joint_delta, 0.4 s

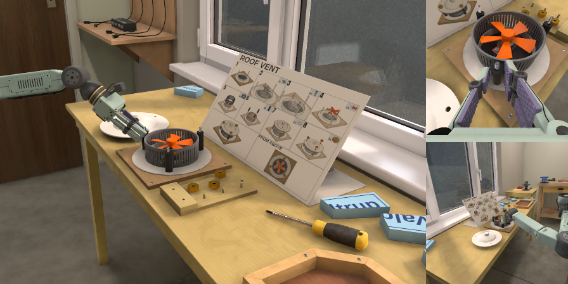R joints -95 82 85 127 78 48 19, 690 69 70, 56 -56 -61, -71 -71 0, 25. Torso joints 581. Base. Camera 264 -1075 568, 47 79 -40, 86 -50 1

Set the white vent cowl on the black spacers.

R486520463503467522492520 B500500500
